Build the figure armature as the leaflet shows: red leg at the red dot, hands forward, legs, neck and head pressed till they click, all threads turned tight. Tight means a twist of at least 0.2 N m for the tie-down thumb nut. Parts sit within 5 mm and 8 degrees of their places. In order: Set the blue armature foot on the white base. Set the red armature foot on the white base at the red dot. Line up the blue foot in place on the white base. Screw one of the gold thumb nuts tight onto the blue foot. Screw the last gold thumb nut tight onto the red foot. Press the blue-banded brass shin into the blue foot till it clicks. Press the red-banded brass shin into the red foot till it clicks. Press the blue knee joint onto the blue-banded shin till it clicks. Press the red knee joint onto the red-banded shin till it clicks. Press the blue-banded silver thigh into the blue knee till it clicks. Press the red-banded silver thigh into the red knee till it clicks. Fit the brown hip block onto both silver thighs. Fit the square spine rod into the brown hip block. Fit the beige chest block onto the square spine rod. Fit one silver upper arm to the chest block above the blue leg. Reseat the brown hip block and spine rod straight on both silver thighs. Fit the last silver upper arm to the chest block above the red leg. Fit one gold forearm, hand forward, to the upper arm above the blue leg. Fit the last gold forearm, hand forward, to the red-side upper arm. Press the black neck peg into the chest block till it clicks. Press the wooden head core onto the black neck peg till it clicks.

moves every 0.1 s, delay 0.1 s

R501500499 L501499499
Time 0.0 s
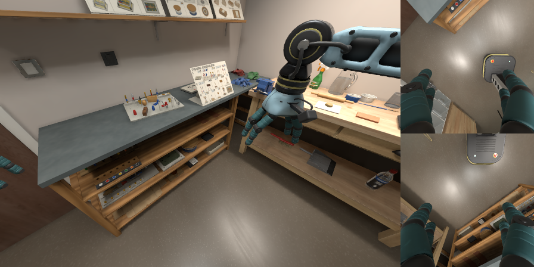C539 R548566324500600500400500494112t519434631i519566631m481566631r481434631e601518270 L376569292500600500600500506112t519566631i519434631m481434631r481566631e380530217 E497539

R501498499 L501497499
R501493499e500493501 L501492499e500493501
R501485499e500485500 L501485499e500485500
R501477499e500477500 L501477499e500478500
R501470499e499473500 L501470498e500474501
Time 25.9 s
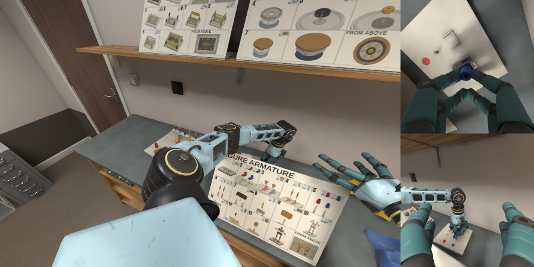C539 R605584317495508600600500505112t519434631i519566631m481566631r481434631e583586189 L591649369500600500583500556011t519512630i519484631m481495630r481505630e521582340 E572538

hold
L498493499
L498489499
L498493499
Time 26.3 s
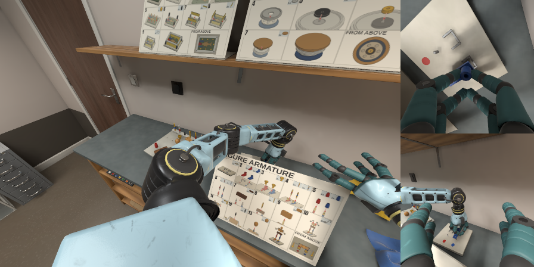C539 R605584317495508600600500505112t519434631i519566631m481566631r481434631e583586189 L591648369500600500583500556011t519512630i519484631m481495630r481505630e520582340 E572538

L498501498
L498505498
L498503498
hold
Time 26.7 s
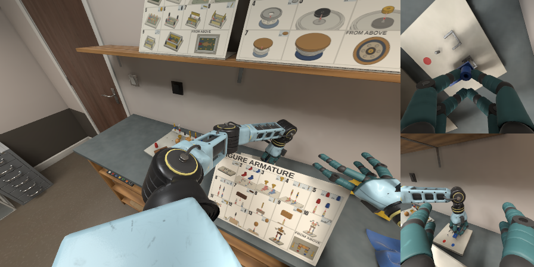C538 R605584317495508600600500505112t519434631i519566631m481566631r481434631e583586189 L591648369500600500583500556011t519512630i519484631m481495630r481505630e520582341 E572538

hold
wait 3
L498498498
hold
hold
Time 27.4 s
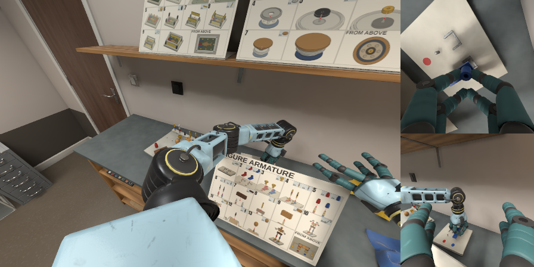C539 R605584317495508600600500505112t519434631i519566631m481566631r481434631e583586189 L591648369500600500583500556011t519512630i519484631m481495630r481505630e520582341 E572538

hold
L500500499500499499500
L500501499499499498500
L501504499499499498500
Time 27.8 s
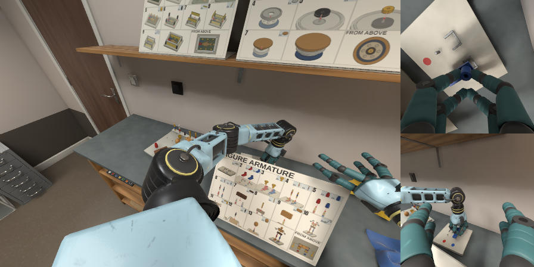C539 R605584317495508600600500505112t519434631i519566631m481566631r481434631e583586189 L591648369500600500582500557011t519512630i519484631m481495630r481505630e519582341 E572538

L500505499499499498500
L500504499
hold
hold
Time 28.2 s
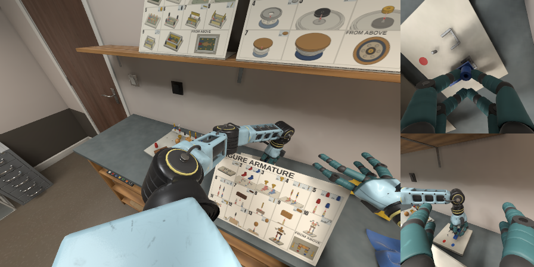C539 R605584317495508600600500505112t519434631i519566631m481566631r481434631e583586189 L591650369502600499582499558011t519512630i519484631m481495630r481505630e520583340 E572538

L499499498
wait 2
L499498498500500499500
hold
L499499499
L499502499
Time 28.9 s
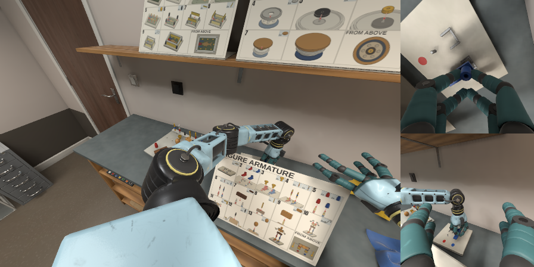C539 R605584317495508600600500505112t519434631i519566631m481566631r481434631e583586189 L591650369503600499582499558011t519512630i519484631m481495630r481505630e519583341 E572538

L499503499
L499504498
L499504498
L499505498
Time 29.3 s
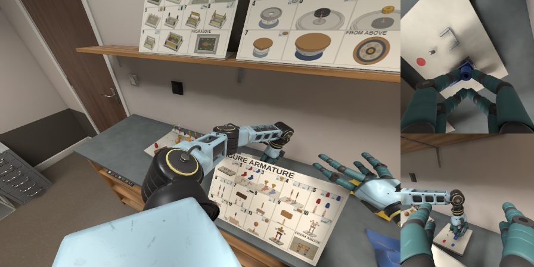C539 R605584317495508600600500505112t519434631i519566631m481566631r481434631e583586189 L591651369503600499582498558011t519512630i519484631m481495630r481505630e520583340 E572538

L499505498
L499505498
L499504498500500499500
L498504498
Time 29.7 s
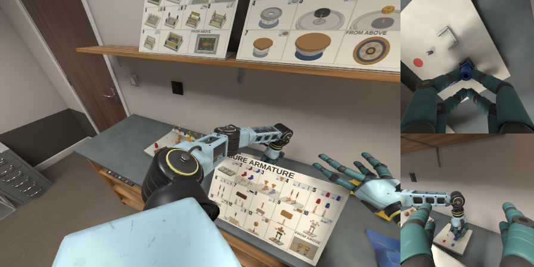C539 R605584317495508600600500505112t519434631i519566631m481566631r481434631e583586189 L591654369503600498582499558011t519512630i519484631m481495630r481505630e520584339 E572538

L498503498
hold
hold
L499499499
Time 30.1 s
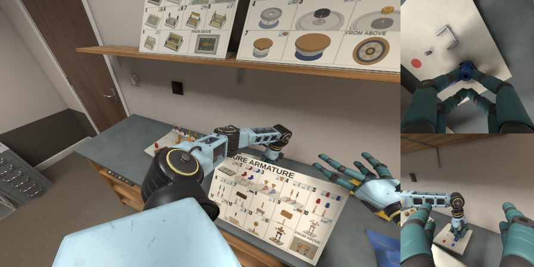C538 R605584317495508600600500505112t519434631i519566631m481566631r481434631e583586189 L592655370504600499582498558011t519512630i519484631m481495630r481505630e520584340 E572538

hold
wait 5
Le505495500
Le505489502
Le506485503
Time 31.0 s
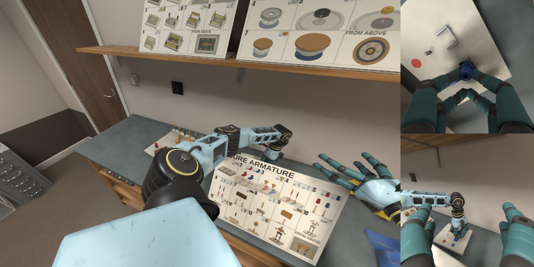C538 R605584317495508600600500505112t519434631i519566631m481566631r481434631e583586189 L592654369504600499582498558011t519512630i519484631m481495630r481505630e520584340 E572538

Le506486502
Le507487501
Le508485500
Le509485500
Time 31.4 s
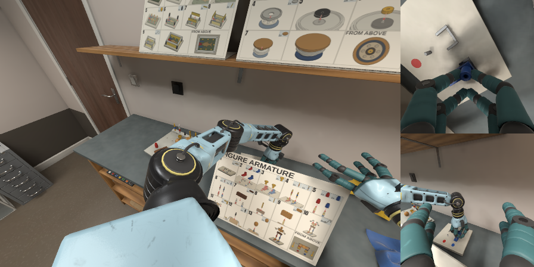C538 R605584317495508600600500505112t519434631i519566631m481566631r481434631e583586189 L592655369504600499582498558011t519512630i519484631m481495630r481505630e521579341 E572538

Le509486499
hold
hold
hold
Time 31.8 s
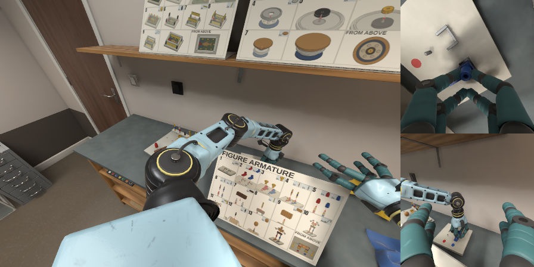C538 R605584317495508600600500505112t519434631i519566631m481566631r481434631e583586189 L592654369504600499582498558011t519512630i519484631m481495630r481505630e523573342 E572538

hold
Lt500490496i500518492m500515492r500485492
Lt500496498i500508497m500507497r500494497
Lt500501500i500499500m500499500r500501500
Lt500503500i500497500m500497500r500503500
Lt500505500i500496500m500495500r500504500
Lt500515500i500486500m500482500r500518500
Lt500520501i500480500m500475501r500525501
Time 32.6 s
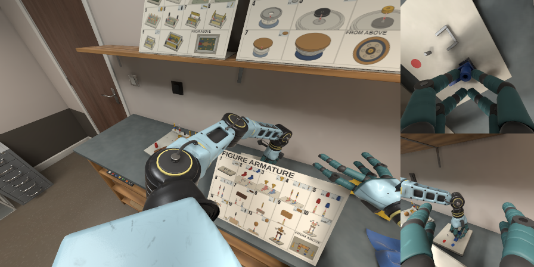C538 R605584317495508600600500505112t519434631i519566631m481566631r481434631e583586189 L592654369503600498582498558017t519514630i519481631m481492630r481508630e523573341 E572538

Lt500516500i500486500
Lt500508500i500494500m500486500
hold
hold
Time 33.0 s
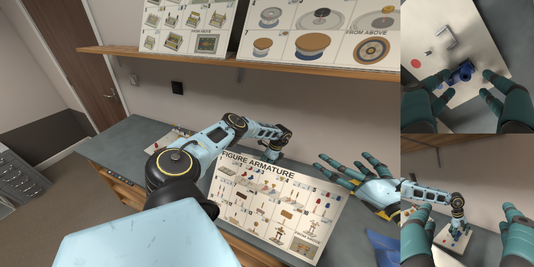C538 R605584317495508600600500505112t519434631i519566631m481566631r481434631e583586189 L592654369504600498582498558051t519533631i519465631m481469631r481531631e523573341 E572538

L498493498
L497485498r500501500
L487477500498502500500
L473472501496504500500
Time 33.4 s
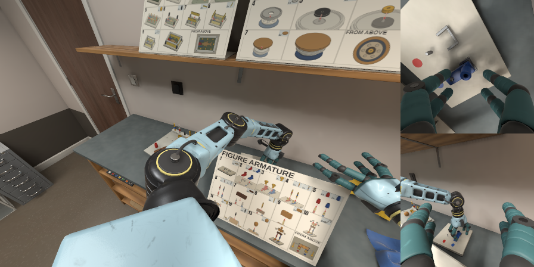C539 R605584317495508600600500505112t519434631i519566631m481566631r481434631e583586189 L591653369504600498582498558051t519533631i519466631m481467631r481533631e522572342 E572538

L456475503494506500500
L442482505493508500500
L433490506491509500500
L429495506490510500500
